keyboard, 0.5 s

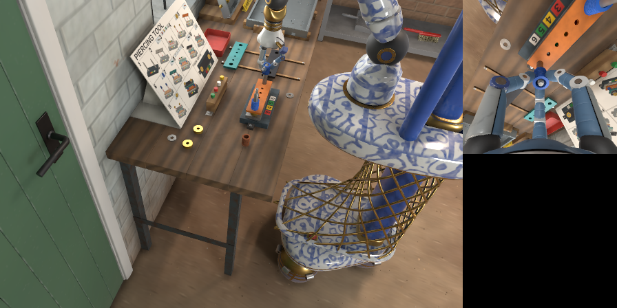R 168 845 1161, -1 100 -3, -99 0 11, 20, tips 0 -17 146, 17 10 146, -15 8 146. Base. Camera 1745, 4 75 66, 100 -5 0

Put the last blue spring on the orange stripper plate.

> f42 x15 middle 0 2 0
